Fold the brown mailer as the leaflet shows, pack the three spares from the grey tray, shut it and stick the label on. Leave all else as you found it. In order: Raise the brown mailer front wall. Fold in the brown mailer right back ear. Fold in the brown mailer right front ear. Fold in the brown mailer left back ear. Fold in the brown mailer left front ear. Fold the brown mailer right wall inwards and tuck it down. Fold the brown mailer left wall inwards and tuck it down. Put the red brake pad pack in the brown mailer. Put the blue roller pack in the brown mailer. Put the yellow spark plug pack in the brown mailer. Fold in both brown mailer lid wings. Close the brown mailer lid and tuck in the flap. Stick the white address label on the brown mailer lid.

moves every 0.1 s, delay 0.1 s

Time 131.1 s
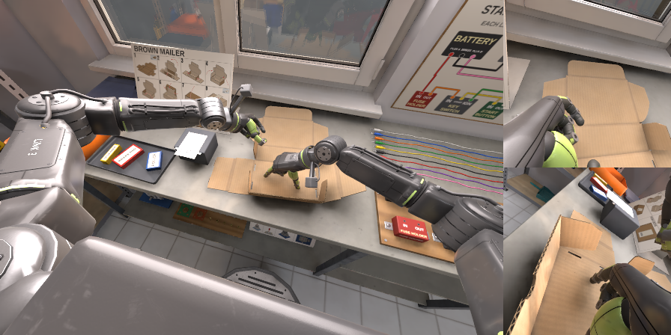C555 R526646337499600499410500543072t515488623i515606623m506544574r490540566l479539559e598586273 L513620364570568478497472404033t515486609i515420610m506457574r490460566l478461559e410562320 E516554

R501505498
hold
Ri500499500
Rt500502500
Rt500502501
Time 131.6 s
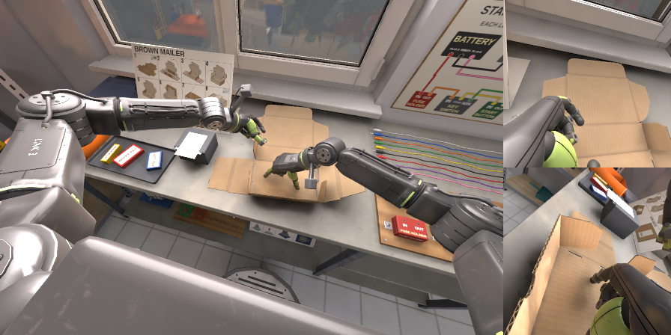C555 R526646338499600500410499543073t515487623i515606623m506544574r490540566l479539559e597587274 L513620364570568478497472404033t515486609i515420610m506457574r490460566l478461559e410562320 E516554

L501499499
L502499499
Rt500503501i500498501
Ri500497501
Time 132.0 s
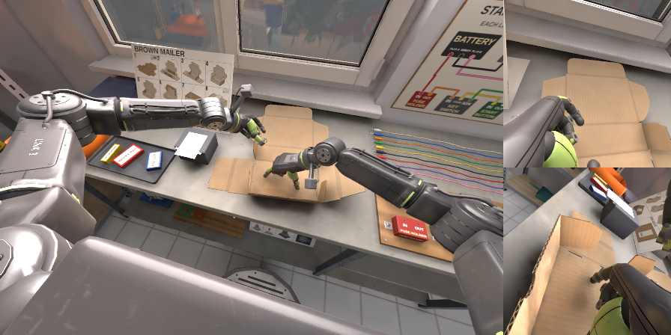C555 R526646338499600500410499543074t515486623i515606623m506544574r490540566l479539559e597587274 L513620364570568478497472404033t515486609i515420610m506457574r490460566l478461559e410562320 E516554

Rt500503501i500495501
Ri500494501
Rt500504501i500493502
Ri500491503
